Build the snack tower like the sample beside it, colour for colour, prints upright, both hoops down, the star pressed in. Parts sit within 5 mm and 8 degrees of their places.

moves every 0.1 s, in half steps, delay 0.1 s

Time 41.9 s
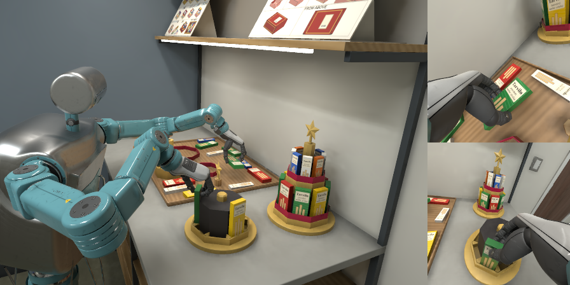C519 R493609456508590543599500483015t514530624i521559626m504561625e451584370 L523623555495599490404493473040t515481624i521426625m504426625e442600586

R497446505499498498500t501490500i500513499m500510500 L453446462476528505500
R493444519501488489500t501493500i500511499 L453452462476528505500
R487452535505478482500 L453456460476528503500
R483466542506472477500i500502500 L455462459474528504500e486498515
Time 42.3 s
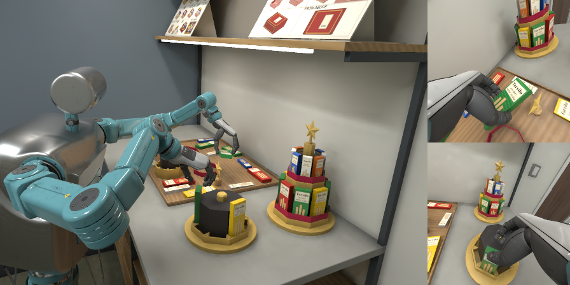C519 R492600458509590543599497486032t515522625i521570625m504570625e451580371 L513611546488596476401486496040t515481624i521426625m504426625e440598589

R484474544505470476500 L455466461473526502500e487502512
R484482544505470476500 L453472462473526502500e487510512
R482486545505470476500 L453478462473526500500
R482488545505472474500e505510503 L455486461473526500500
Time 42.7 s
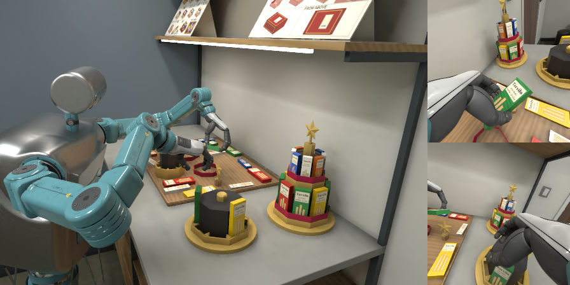C519 R489594467515586549598480506035t515521624i521572625m504572625e452581372 L502604537481590462402487518040t515481624i521426625m504426625e437599592

R484486544504472472500e504506505 L455490461474524497500
R481488543502472472500 L458494464474520497500
R484490544503472474500 L462494470476518497500
R484490544503474474500 L470496476480516497500
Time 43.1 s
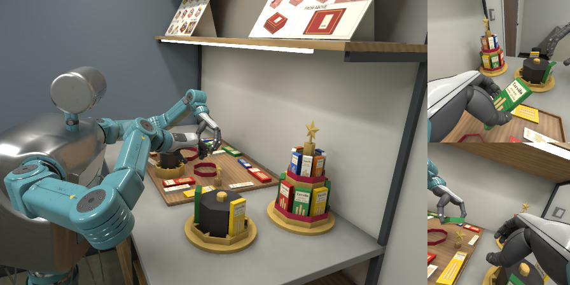C519 R486591477521581554588461525035t515521624i521572625m504572625e453583374 L493601529475582449407494536040t515481624i521426625m504426625e433604594

R484488544502474472500 L477496480485512498500
R482486545502474470500 L486498487491508498500
R482488545502474470500
R484490544502476470500
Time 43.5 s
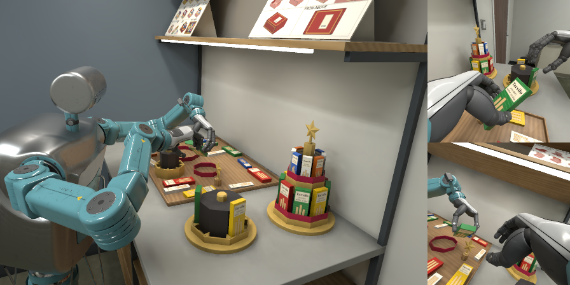C519 R483588487526576560572444540035t515521624i521572625m504572625e456585377 L487600524471577443411500545040t515481624i521426625m504426625e431607595

R484488544502476470500
R484490546499476469500e513502523
R485492548499476469500
R489496547500480471500
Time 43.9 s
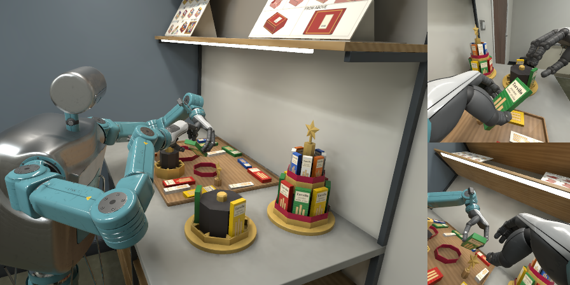C519 R479586496531570565550430551035t515521624i521572625m504572625e459587382 L487600524471577443411500545040t515481624i521426625m504426625e431607595

R493500546499482475500
R502512543499488484500
R509522539500494492500
R509518524
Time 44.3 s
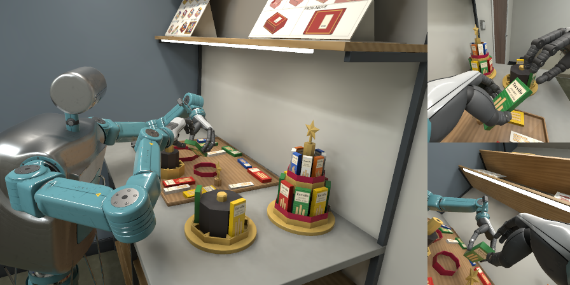C519 R478586506534565568530424557035t515521624i521572625m504572625e462589388 L487600524471577443411500545040t515481624i521426625m504426625e432607595

R503508510
hold
hold
hold
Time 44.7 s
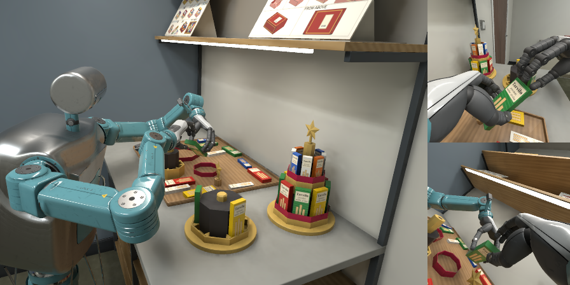C519 R479588509534564568529423558035t515521624i521572625m504572625e463592391 L487600524471577443411500545040t515481624i521426625m504426625e432607595

R508510506503498503500t500506500i500495500m500495500
R514520513506498505500
R515522516505498503500i500495500
R508514514502500501500t500505500i500495500m500495500
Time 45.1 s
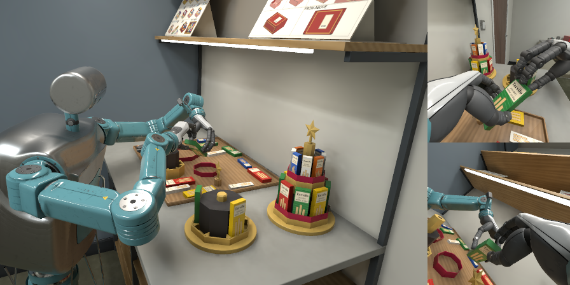C519 R481590511533564570530423556028t515525624i521569625m504569625e463595392 L487600524471577443411500545040t515481624i521426625m504426625e431608595

R502506508t500504500i500495500m500495500
Rt500504500i500495500m500495500
Rt500504500i500495500m500495500
Rt500504500i500495500m500495500
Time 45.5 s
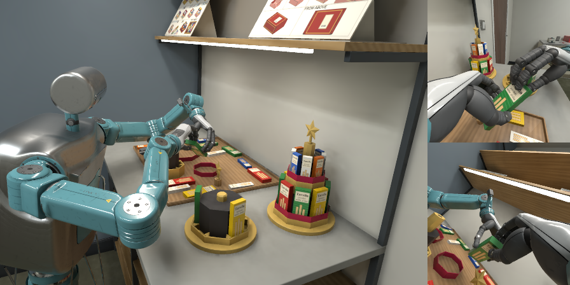C519 R482592513532563571530422555018t515530624i521563625m504563625e464597394 L487600524471577443411500545040t515481624i521426625m504426625e431607595

Rt500505500i500495500m500495500
Rt500502500i500499500m501499500
Rt500506498i499497499m501499499
Rt501510497i499495498m501498498
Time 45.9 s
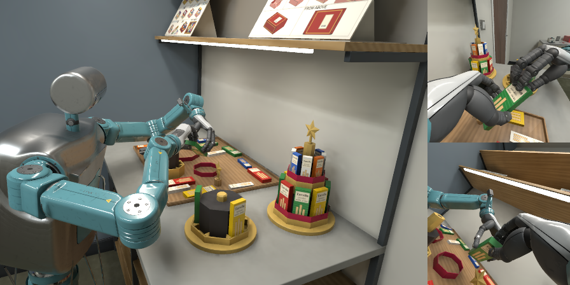C519 R482592513532563571530422555013t515532625i522560626m504560626e464597394 L487600524471577443411500545040t515481624i521426625m504426625e431608595

Rt501511496i499494497m500496498
Lt500495499i500504499m500502499
R500498500t500511497i500492498m500495499 L500498500t499500500i500501500m500501500
Rm500495498 Lt500501500i500499500m500499500
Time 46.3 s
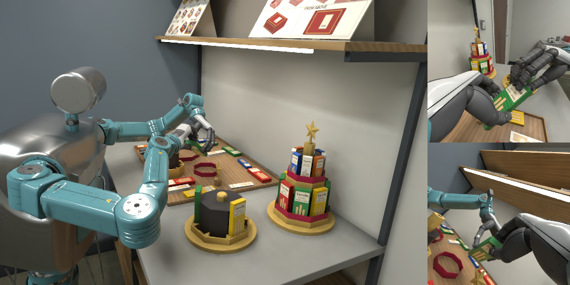C519 R482592513532563571530422555012t516533624i521560625m504560625e464597394 L487600524471577443411500545041t515482624i521426625m504426625e432608595

R500496500 L500496500t500501500i500498500m500498500
R500492492 L504486513501498502500t500501500i500498500m500497500
R498482478496498501500e493466475 L512470534503494503500t500502500i500497500m500497500
R501474468490498501500e488436468 L515470552508488506500t500508500i500492500m500492500
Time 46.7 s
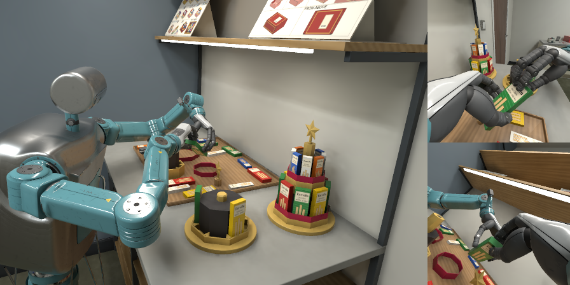C519 R482591512532563571530422556011t515533625i521559626m504560625e464596393 L488599525471577443410499545045t515484624i521423626m504424625e432607595

R513470467482496501500 L509482560515480510500i500492500m500492500
R524472470478494502500 L504498563520472513500
R531470472474492505500 L501506560521470515500
R534472473474492505500 L499510554519470513500
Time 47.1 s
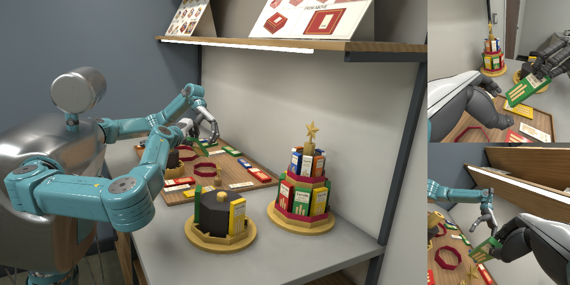C519 R484586505529571564529430565011t515533625i521559626m504559625e460580387 L490595537474580446406490531060t515491624i521416626m504416625e431601597

R536470475476494505500e464402504 L498512551518470511500
R537472477476496505500e483450511 L498514549520470511500
R535476477474494505500e503490516 L500514550520470511500
R533482478473490508500e513506521 L501514552518468511500
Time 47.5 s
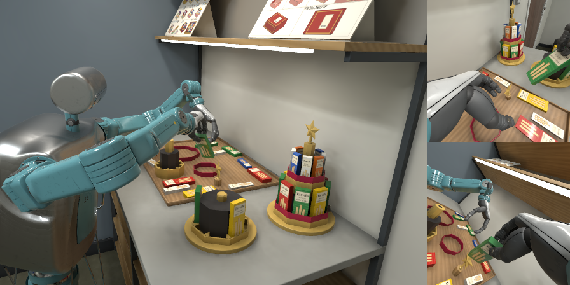C519 R492581500524582551528443577011t515533625i521559626m504559625e454561387 L490597548477585452403478508061t515491624i521415626m504415625e427597600

R533486478473490508500 L499512552518466511500
R533490478475490507500 L497514553517466509500
R535494477474490505500 L497514553517468509500
R535500477475490507500 L499514552517468508500
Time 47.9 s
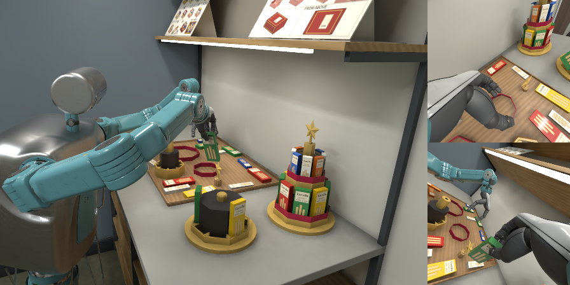C519 R498578494517592536525460588011t515533625i521559626m504559625e457562392 L490600560481589458406471481061t515491624i521415626m504415625e424595602

R535504477475490507500 L499514552517466508500
R537510477475490507500 L499516552517464508500
R537512477475490507500t502511497m500496499 L499514552517464508500e489484505
R535516477476492509500 L499514552516466506500e482480509
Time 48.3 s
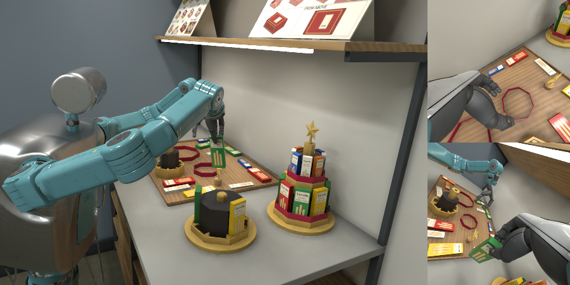C519 R506579488509598520520478596011t515533625i521559626m504559625e459562401 L490604571486593465416470455061t515491624i521415626m504415625e422594603

R531518476478492509500 L497514553516466506500
R528520473481494508500 L499516552514464504500
R520520469485494505500 L499514552514464504500
R511520467488496503500 L496514551514464504500e494490502
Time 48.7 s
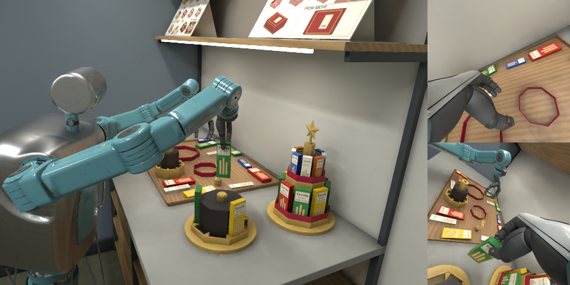C519 R512582483502600505515495599011t516533625i521559626m504559626e461562412 L490607583490595472432473432061t515491624i521415626m504415625e420591604

R505518469 L498514551513464502500e494488502
R501514475 L499514552513464502500e496494501
L499516552513464502500
L499516552513464500500
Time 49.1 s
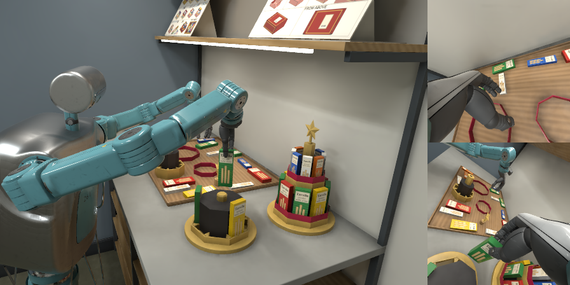C519 R513586476500600500513500599011t516533625i521559626m504559626e461563410 L489610594494598479453479414061t515491624i521415626m504415625e419590605

L497516553512464499500
L499514552512462499500
L498514551512462499500
L498516551512464499500e504496499
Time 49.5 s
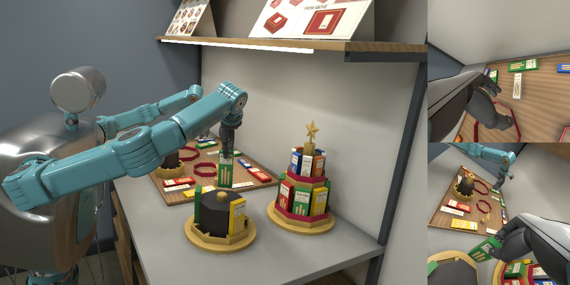C519 R513586476500600500513500599011t516533625i521559626m504559626e461563410 L489613605499599486478487403061t515491624i521415626m504415625e419590605

L499516552510464497500e504494499
L499514554509462495500e506496498
L499514552509462495500e509500495
L497514553509462495500e513500494
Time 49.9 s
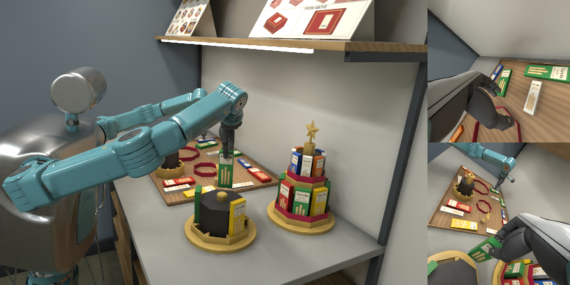C519 R513586476500600500513500599011t516533625i521559626m504559626e462563410 L489616617504600494505494400061t515491624i521415626m504415625e420590604

L496514551509462495500
L498516551508464493500
L501516552508464493500
L499516552508462491500
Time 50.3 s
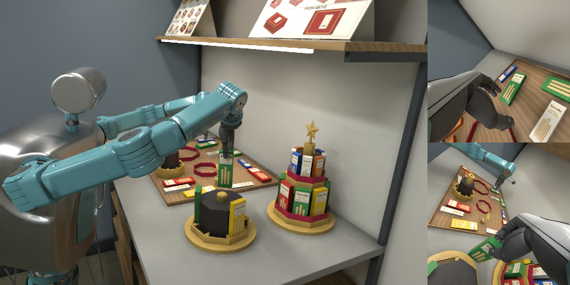C519 R513586476500600500513500599011t516533625i521559626m504559626e462563410 L489619628508600501531499405061t515491624i521415626m504415625e423590603

Rt500511496 L498518551508464491500
L498520549506466492500
L500522544506470492500
L503526537505476494500
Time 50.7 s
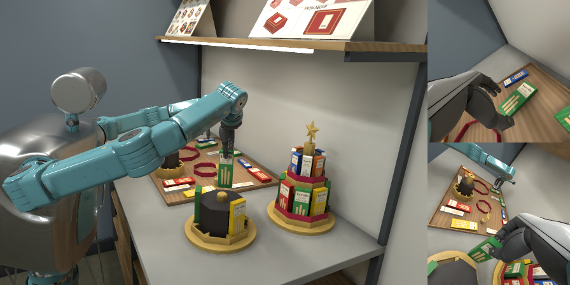C519 R513586476500600500513500599011t516533624i521559626m504559626e462563410 L489623639512599509555500417061t515491624i521415626m504415625e427591600

L504534526503486495500
L504534513501494498500
L502520506
hold
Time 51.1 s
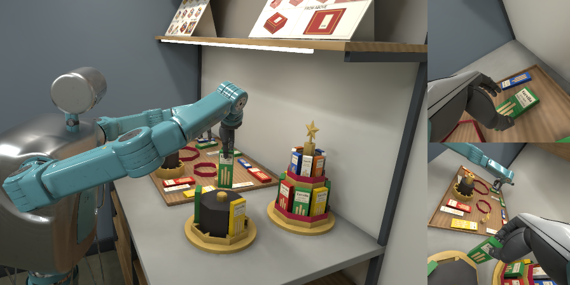C519 R513586476500600500513500599011t516533624i521559626m504559626e462563410 L490630645514598512565500424061t515491624i521415626m504415625e431593598

hold
R499518498 L502518501
R499538496 L506536505
R500552494498500501500e503518474 L507542504500498500500
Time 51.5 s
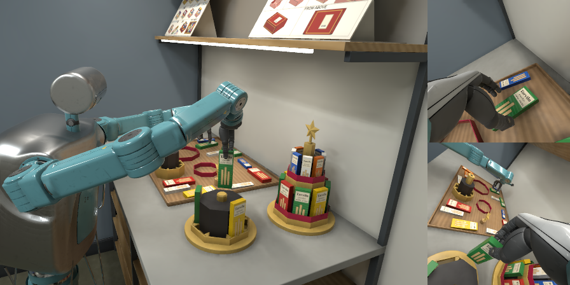C519 R513587476500600500513500599011t516533624i521559626m504559626e462564409 L490631645515598512565500424061t515491624i521415626m504415625e431594597

R498554492e503516474 L507532502
R496548495500498500500 L502518501
R498542494
R501532496
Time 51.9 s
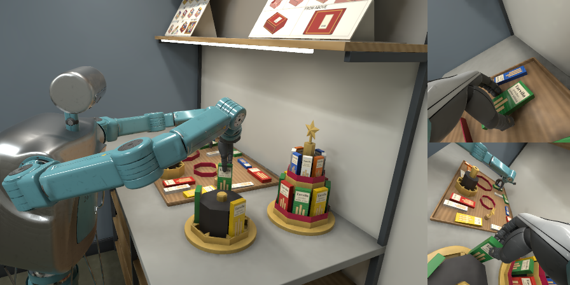C519 R513598474500600499513501599011t516533624i521559626m504559626e463568404 L491638646514598513566500425061t515491624i521415626m504415625e432596596

R500524494
hold
hold
hold
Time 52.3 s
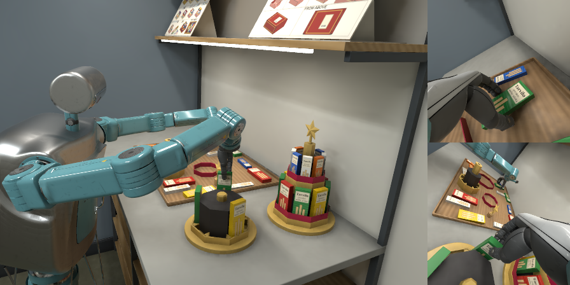C519 R513604473500600500512500599011t516533624i521559626m504559626e463571401 L491638646514598513566500425061t515491624i521415626m504415625e433596596

R500502500 Lt500496500i500502500m500503500
R501506498 Lt500493500i500504500m500505500
R501514498500502500500 Li500504500
R501516498 Lt500495500i500505500
R500512500 Lt500496500i500505500m500505500
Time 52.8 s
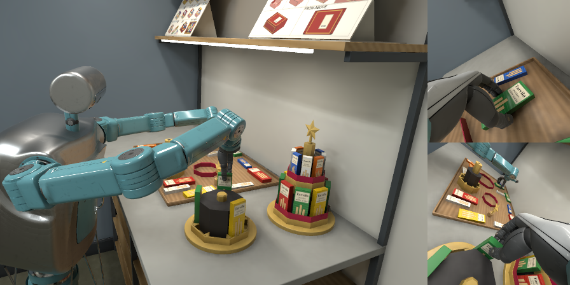C519 R513605473500600500513500599011t516533624i521559626m504559626e463572401 L491638646514598513566501425054t515486624i521418626m504417625e433596596

Li500505500
Lt500497500i500505500m500505500
Lt500496500i500505500m500504501
Lt500501500i501500500m500504501
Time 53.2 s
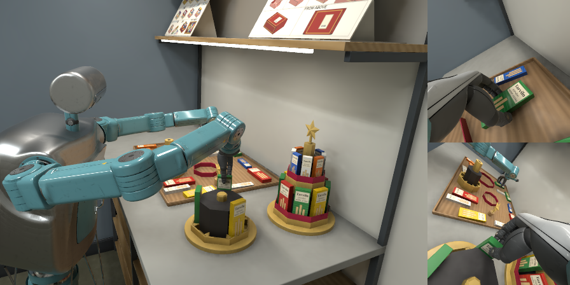C519 R513606473500600500513500599011t516533624i521559626m504559626e463572400 L491638646514598513566500425046t515483624i521424626m504420625e433596596

R500504500 Lm500504501
R499512498 Lm500505500
R501518496502500499500 Lm500506500
R501520496
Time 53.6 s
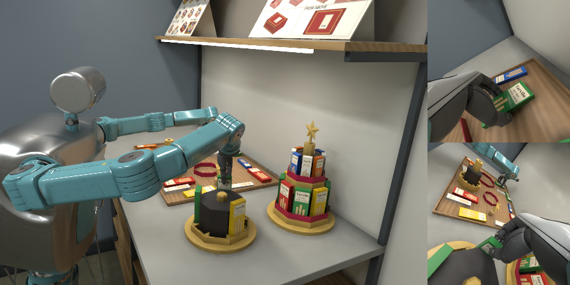C519 R512607473500600500513500599011t516533624i521559626m504559626e463573400 L491638646514598513566501425046t515484624i522424626m504423626e432596596

R501514498502500499500t501510498m500496498 Lm500505500
Lt500497500i499503500m500501500
Lt501492499i499505499m500502499
R500500500 Lt501488499i499507499m500503499
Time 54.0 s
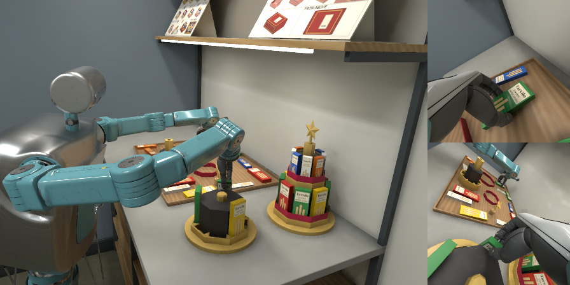C519 R513610472501600501513499599011t516533624i521559626m504559625e463575398 L491638646514598513566501425045t515484624i521424626m504425626e433596596

Li500506499
Rt500508498i500495498m500497499 L501500498i500507499m500505499
Rt500503499i500498499m500499499 L500478492498502501500t500490498
R500498500t500499500i500501500m500501500 L496456480498506501500
Rt500499500i500501500m500501500 L502444456496516499500
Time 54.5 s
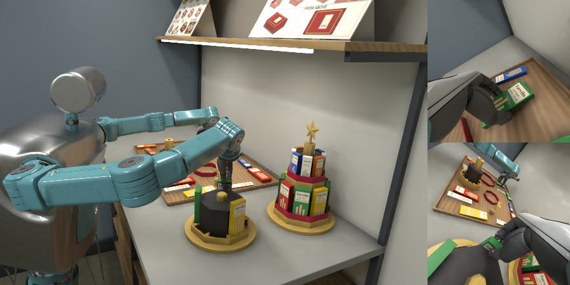C519 R513610472501600501513499599011t515532625i522559626m503559626e463575398 L491637645514598512565500424041t515481625i521426625m504425625e432596596

R500496500t500498500i500502500m500502500 L511446430492524500500
R500494500t500498500i500502500m500503500 L518452411487532500500e483482513
R500488500t500495500i500507500m500506500 L520456404487536500500e488482510
R500476500t500490500i500511500m500510500e497484505 L519460403487536498500e493478506
